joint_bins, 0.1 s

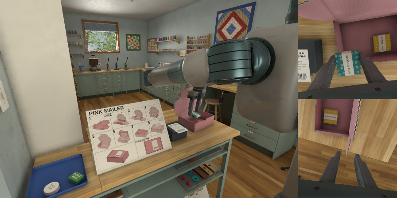R joints 80 32 -74 76 -100 99 -62, 715 -242 233, -2 -1 -100, 97 25 -2, 36. L joints 76 11 -92 100 -109 90 104, 549 -40 129, 9 4 -100, 25 -97 -2, 60. Torso joints 814. Base. Camera -245 599 544, 89 -34 -30, -37 -93 -1

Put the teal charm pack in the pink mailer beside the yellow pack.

128 128 128 128 128 128 128 72 127 124 128 121 127 127 125 114 128 128 128 128
